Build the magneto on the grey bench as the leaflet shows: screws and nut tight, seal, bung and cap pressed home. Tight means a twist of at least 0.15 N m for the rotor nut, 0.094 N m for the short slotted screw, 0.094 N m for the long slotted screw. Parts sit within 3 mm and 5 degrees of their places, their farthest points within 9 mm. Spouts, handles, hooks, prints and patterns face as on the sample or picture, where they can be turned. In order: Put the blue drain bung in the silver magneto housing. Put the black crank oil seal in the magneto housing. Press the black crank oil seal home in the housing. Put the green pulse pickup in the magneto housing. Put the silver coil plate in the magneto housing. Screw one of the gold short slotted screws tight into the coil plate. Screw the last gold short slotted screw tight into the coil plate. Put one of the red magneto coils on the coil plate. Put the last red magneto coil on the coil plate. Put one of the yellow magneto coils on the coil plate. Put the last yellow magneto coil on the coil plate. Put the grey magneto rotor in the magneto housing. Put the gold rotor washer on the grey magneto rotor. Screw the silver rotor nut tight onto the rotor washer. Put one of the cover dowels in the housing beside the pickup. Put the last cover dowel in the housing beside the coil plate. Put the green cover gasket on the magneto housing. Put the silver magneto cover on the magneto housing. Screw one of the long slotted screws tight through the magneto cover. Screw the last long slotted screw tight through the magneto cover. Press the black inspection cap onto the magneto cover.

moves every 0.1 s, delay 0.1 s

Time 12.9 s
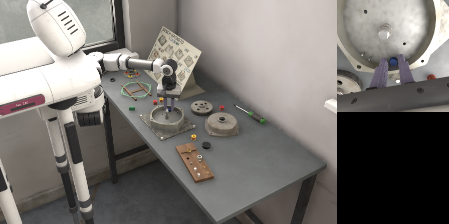C535 R501757623499600500401499512021e414704644

R500498500
hold
hold
R500500500500500500479
hold
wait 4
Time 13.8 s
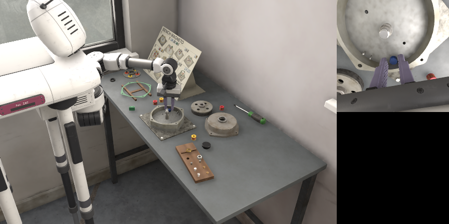C535 R501756623499600500401499512021e414704644

hold
hold
R500501500
R500503501
R499506501
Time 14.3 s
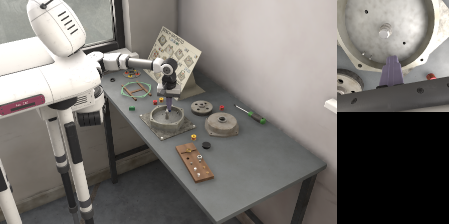C535 R501756623499600500401499512000e414704644

R499508501
R500509500
R500511500
R500513500500500500500
R500514500
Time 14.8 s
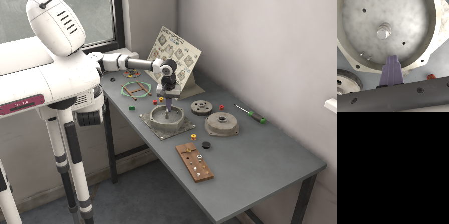C535 R500758623500600501401500512000e414705644

hold
hold
R500509500
R500503500
R500493500
R500481501
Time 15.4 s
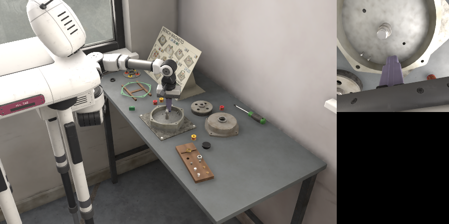C535 R500757623500600501401500512000e414705644

R495466505
R489459512
R477467524
R467480535
R460492542e456495490
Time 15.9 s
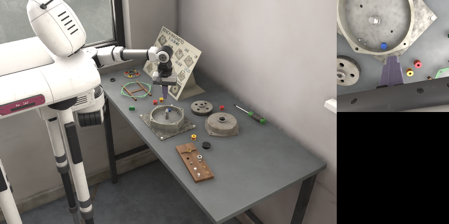C535 R494742630500600501401500512000e408698643

R459497544500499500540e457491487
R458500544500499500540e460494486
R458500544500500500540
R458501544500500500540
R459500544501500501528
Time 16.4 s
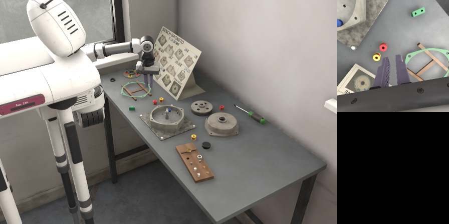C535 R473740653500600500401500512020e387696637

R459500543
R458500543
R458501544
R459500544
R459500544e489490491
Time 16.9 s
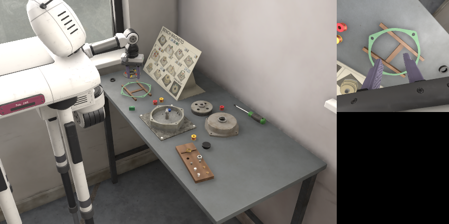C535 R451741675500600500401500511041e376699632

R458500543e492487492
R458499544501500500500
R459500543
R462503541
R466506536
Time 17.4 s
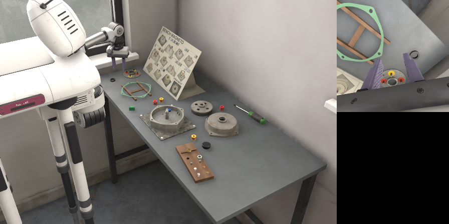C535 R430741698500600500401500512041e373697630

R473514529
R480522521
R488530513
R494533507
R498529503
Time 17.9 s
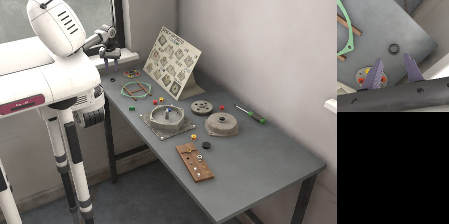C535 R419751709500600500401500512041e375702632

R499522501
R500512500
hold
hold
hold
R500504500
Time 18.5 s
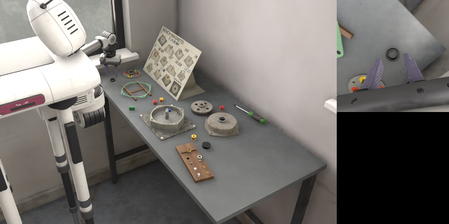C535 R419759710500600500401500511041e374706632

R500508500
R500512500
R500512500
R500511499
R500509499
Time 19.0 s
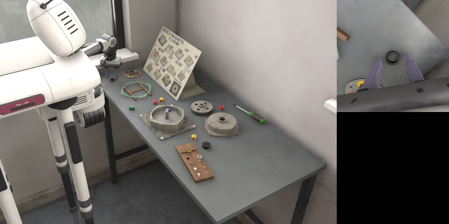C535 R419763710500600500401500511041e374708632

R500506500
hold
hold
R500500500500500500460
hold
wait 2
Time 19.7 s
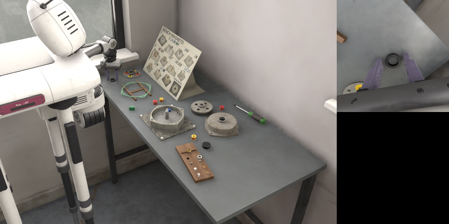C535 R419765710500600500401500511041e374710632

hold
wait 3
R500495500
R500488500
R500473500
R500461499
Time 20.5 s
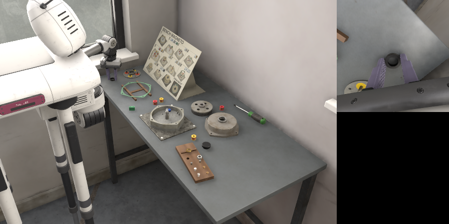C535 R419763710500600500401500511030e374709632

R504450496
R509449489
R519459476
R528474464
R535488457
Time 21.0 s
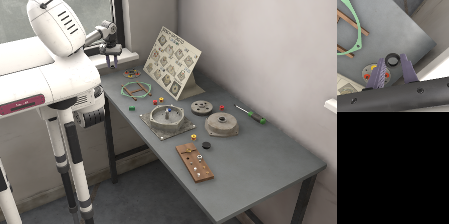C535 R423741705500600501401500512030e374697631

R537496454
R538500453
R538501453
R538501453
R538501453
